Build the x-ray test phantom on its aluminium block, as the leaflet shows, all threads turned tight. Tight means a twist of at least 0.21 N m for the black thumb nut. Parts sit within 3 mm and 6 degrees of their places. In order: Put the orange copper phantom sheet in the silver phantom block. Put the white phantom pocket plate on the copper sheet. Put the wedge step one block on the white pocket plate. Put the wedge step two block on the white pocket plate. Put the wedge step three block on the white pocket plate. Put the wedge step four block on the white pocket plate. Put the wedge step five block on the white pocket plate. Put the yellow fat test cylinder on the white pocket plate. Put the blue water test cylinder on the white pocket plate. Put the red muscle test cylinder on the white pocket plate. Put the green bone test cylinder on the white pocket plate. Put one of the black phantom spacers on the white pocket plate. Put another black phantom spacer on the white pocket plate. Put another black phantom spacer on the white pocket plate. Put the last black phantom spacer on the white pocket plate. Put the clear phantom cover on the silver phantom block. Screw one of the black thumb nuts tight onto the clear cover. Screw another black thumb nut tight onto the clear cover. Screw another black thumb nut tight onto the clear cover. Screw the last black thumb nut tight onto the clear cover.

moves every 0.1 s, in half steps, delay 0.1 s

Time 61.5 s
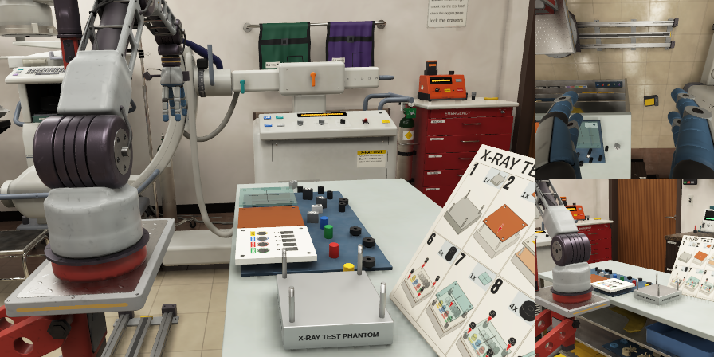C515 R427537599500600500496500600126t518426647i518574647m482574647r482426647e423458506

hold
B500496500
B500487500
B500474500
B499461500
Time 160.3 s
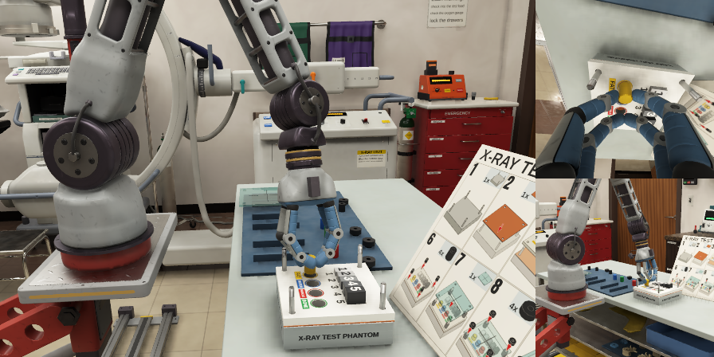C515 R514576411505596473598500520014t518486647i518517647m482505643r482493644e463434434

R501510496
R499510502
R498510506
hold
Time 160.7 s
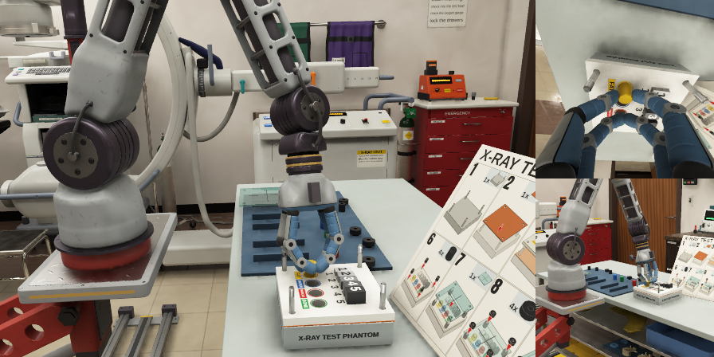C515 R514579411506596473598500520014t518486647i518517647m482505643r482493644e465435434

R500502503
hold
hold
hold
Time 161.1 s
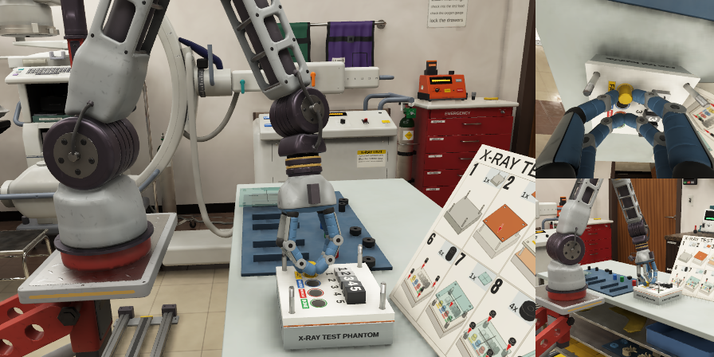C515 R514579411506596473598500520014t518486647i518517647m482505643r482493644e465436434

R500502500
R500506500t500510496i500485495m500493497r500507497
Rt500503499i500495499m500498499r500502499
R500504500t500499500i500501500m500501500r500499500
hold
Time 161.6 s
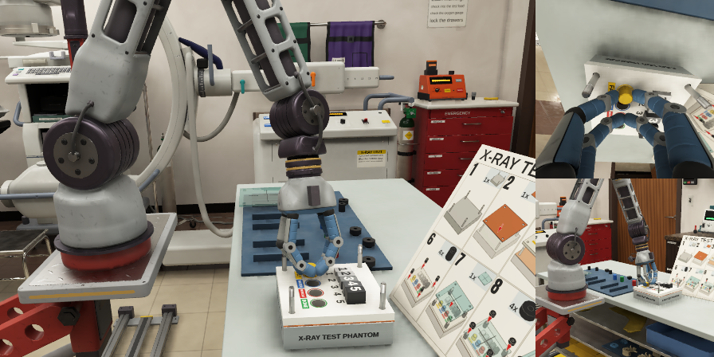C515 R514580411505596473598500520015t518486647i518517647m482505644r482493644e466436434

Rt500499500m500501500r500499500
Ri500501500m500501500
Rt500497500i500503500m500503500r500497500
Rt500493499i500507499m500510501r500492501
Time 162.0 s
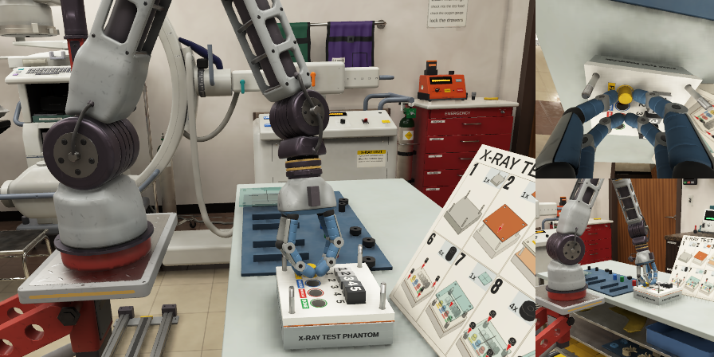C515 R514580411506596473598500520019t518484647i518519647m482507644r482491644e466436434

Ri500507499m500513502r500489501
Ri500504500m500511502r500490502
Rt500499500i500500501m500507501
R500484500i500498500m500504501
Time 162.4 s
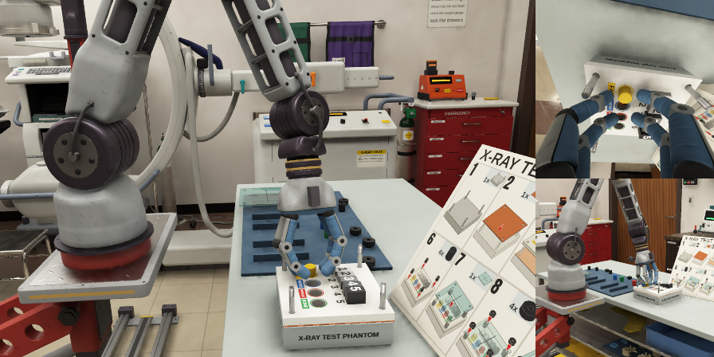C515 R514580411506596473598500520032t518477646i518525647m482518646r482481645e466436434

R499456502r500498500
R500440513500506500500
R505448534502516501500i500499500m500501500r500499500
R513470567504532501500
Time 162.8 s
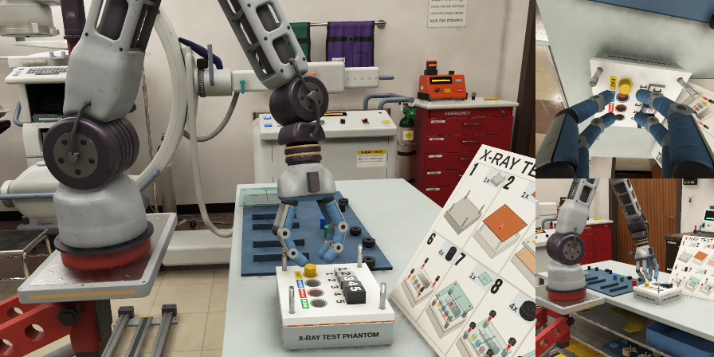C515 R514573412505596473598500518030t518477647i518523647m482522646r482478646e459433435

R518492603507550500500
R521510630507564500500
R521520640507570500500
R521524643508570499500
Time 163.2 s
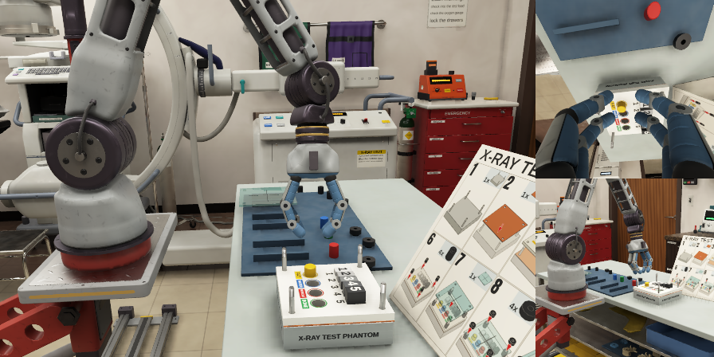C515 R517570431497597476599500486029t518477647i518523647m482522646r482478646e461434442

R521526643510570497500
R523526644509570494500
R524526645509570494500
R522524641506568495500
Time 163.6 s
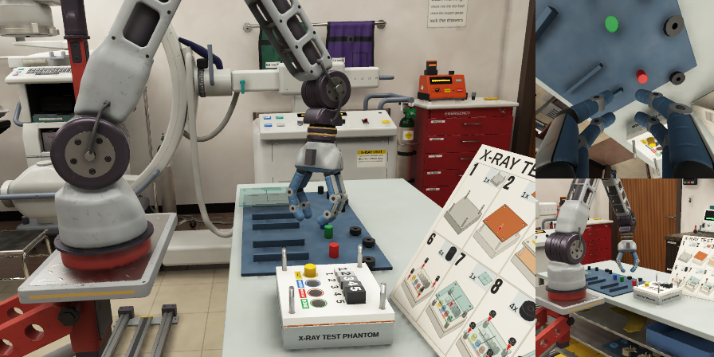C515 R522575460489598484581499441029t518477647i518523647m482522646r482478646e471439454

R521524630506564495500
R519524609505552494500
R516524579504538495500
R509518549502524497500
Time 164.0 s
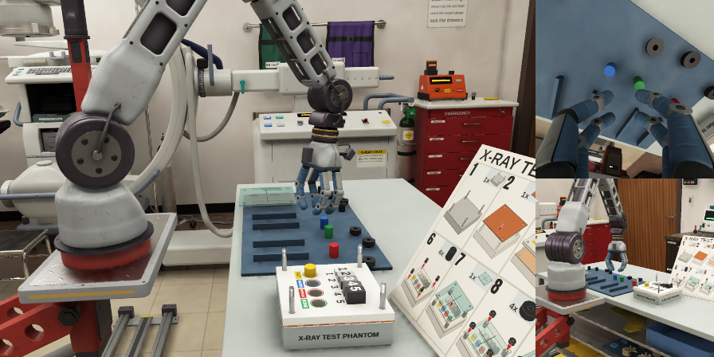C515 R526579487488599492548499412029t518477647i518523647m482522646r482478646e477446466

R503510520
R502504504
hold
hold
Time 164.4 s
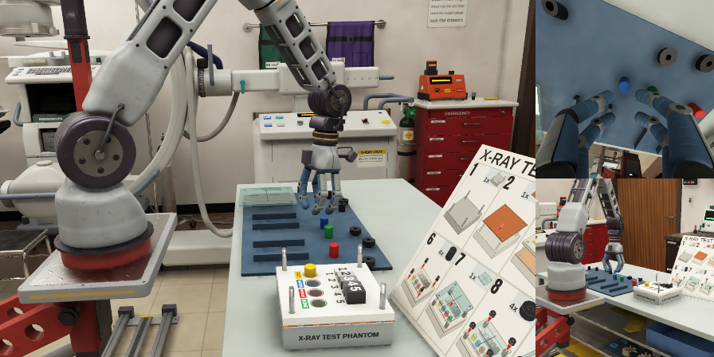C515 R527582493489599494538499408029t518477647i518523647m482522646r482478646e479448469

R500500500
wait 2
R503514500502502501500
R503528500
R503532500
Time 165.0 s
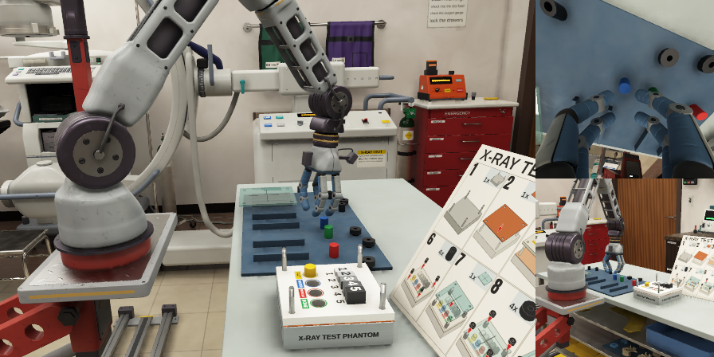C515 R527584493488599495538500407029t518477647i518523647m482522646r482478646e479449469

R500524500
R501518498501500498500
R500512500t500502500i500498500m500499500r500501500
R500508500t500505500i500495500m500496500r500504500
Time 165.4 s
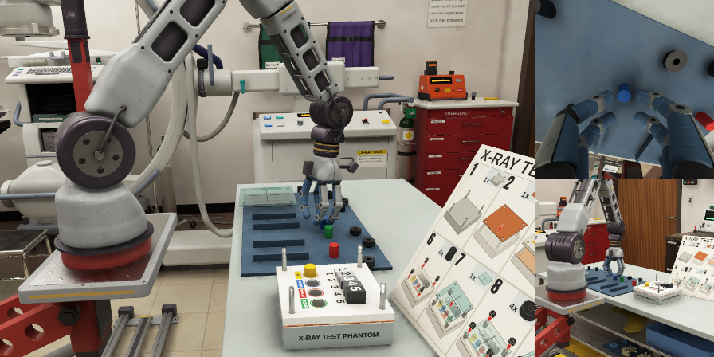C515 R528589493489599496538500407029t518477647i518523647m482522646r482478646e482451470

Ri500495500
R500502500t500505500i500495500m500496500r500504500
Rt500505500i500495500m500496500r500504500
Rt500505500i500495500m500496500r500504500
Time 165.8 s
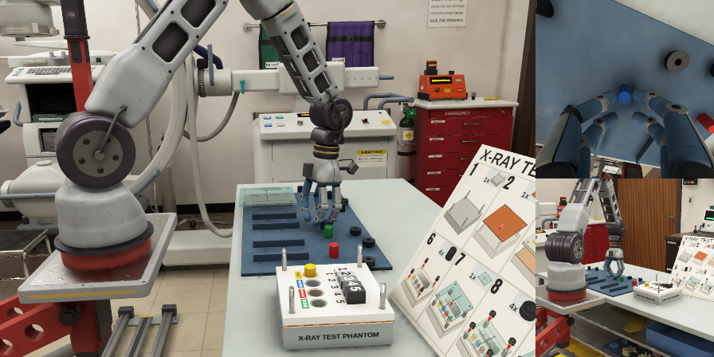C515 R528589493489599496538500407018t518483647i518517647m482518646r482482646e483452470

Rt500499500i500499500m500496500r500504500
Rm500496500r500504500
Rt500499499m500496500r500504500
Rm500496500r500504500
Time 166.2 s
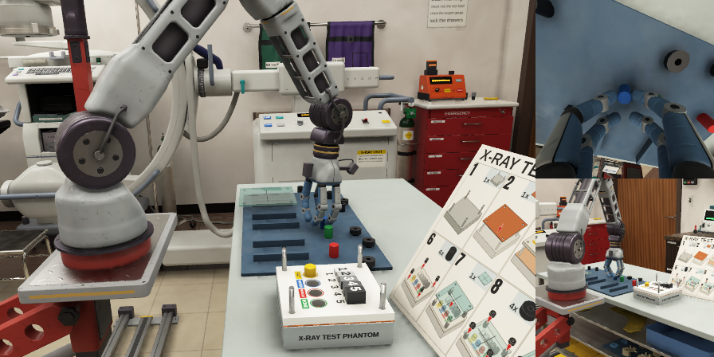C515 R528589493489599496538500407018t518482647i518517647m482513646r482487646e483452470

Rt500505498i500492497m500496498r500504498
Rt500510497i500486495m500491496r500509496
R500498500t500513495i500482492m500487493r500513493
R500480500t500512496i500483493
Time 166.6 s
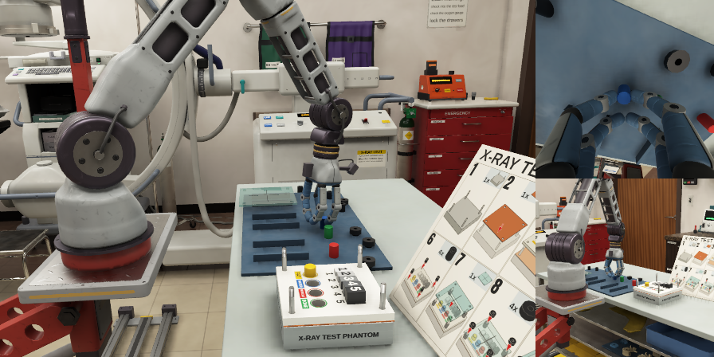C515 R528589493489599496538500407015t518484646i518515647m482507644r482493644e483452470

R499456494500498500500i500482493m500491496r500509496
R494444468500492500500
R489448434501486498500
R481462399502480497500
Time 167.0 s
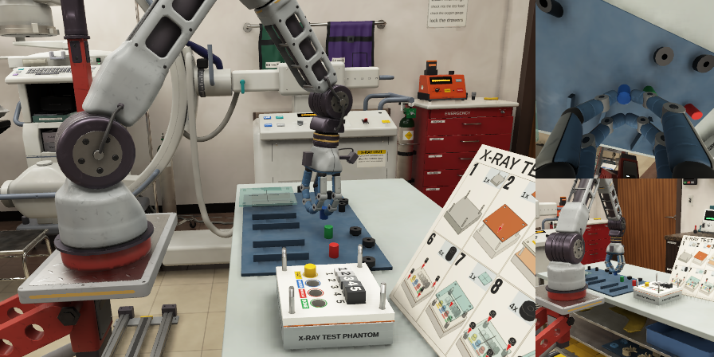C515 R527581489489599496541501409014t518484646i518515647m482506643r482494643e479448467

R477474376501474496500
R476482365501470496500
R476484365501470496500
R477486363502470497500
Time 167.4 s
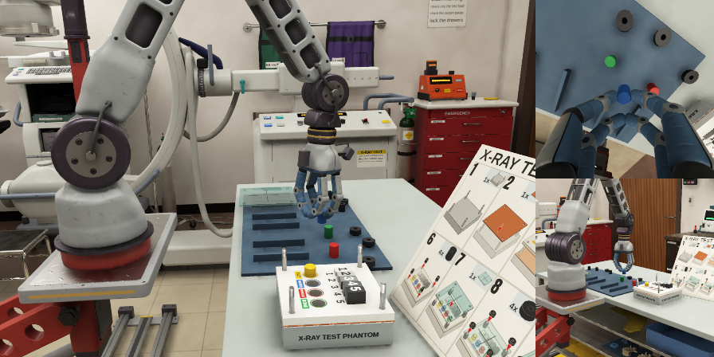C515 R522576464493600496557501418014t518484646i518515647m482506643r482494643e471439454

R477486363502470497500
R478484362501470496500
R477484363501470496500
R478486365502470497500
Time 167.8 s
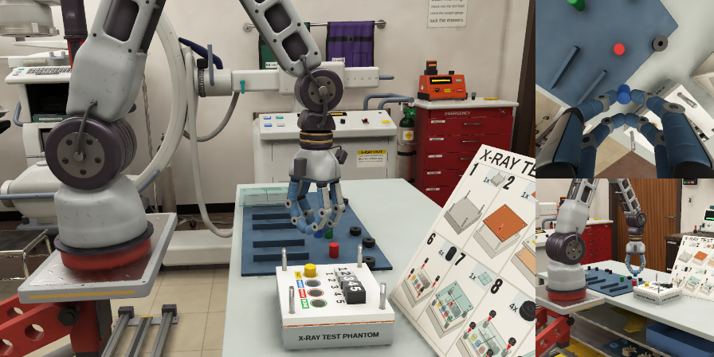C515 R517572436497600497573500432014t518484646i518515647m482506643r482494643e463435440

R478488365502470497500
R482498377502474497500
R484510394501478498500
R491526428500484500500
